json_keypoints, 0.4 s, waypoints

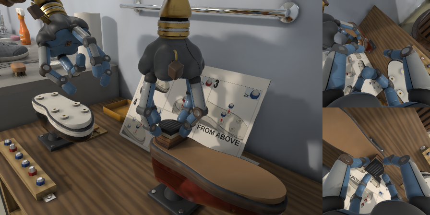R 674 -228 193, 0 0 -100, 10 100 0, 60, tips 0 -40 179, 39 0 179, 0 39 179, -39 0 179. L 613 -27 252, -6 -67 -74, -100 9 0, 65, tips 0 42 179, 60 0 179, 0 -43 179, 25 0 116. Camera 284 -515 434, 72 58 -39, 63 -77 2
{"right": {"points": [674.1, -227.7, 313.3, 669.9, -267.4, 193.2, 677.6, -187.7, 193.4], "thumb": [0.0, -40.2, 178.8], "index": [39.4, 0.0, 178.8], "middle": [0.0, 39.5, 178.8], "ring": [-39.5, 0.0, 178.8]}, "left": {"points": [619.7, 53.2, 341.4, 570.4, -23.1, 252.3, 654.9, -30.5, 252.2], "thumb": [0.0, 41.9, 178.9], "index": [59.5, 0.0, 178.8], "middle": [0.0, -42.6, 178.7], "ring": [25.0, 0.0, 116.4]}}

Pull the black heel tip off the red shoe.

{"right": {"points": [674.5, -228.1, 312.9, 670.9, -263.8, 193.1, 677.4, -193.0, 192.8], "thumb": [0.0, -35.3, 178.7], "index": [35.0, 0.0, 178.8], "middle": [0.0, 34.5, 178.8], "ring": [-34.5, 0.0, 178.8]}, "left": {"points": [619.7, 53.2, 341.4, 570.3, -23.1, 252.2, 655.1, -30.6, 252.2], "index": [59.7, 0.0, 178.8], "middle": [0.0, -43.0, 179.4], "ring": [26.0, 0.0, 113.6]}}
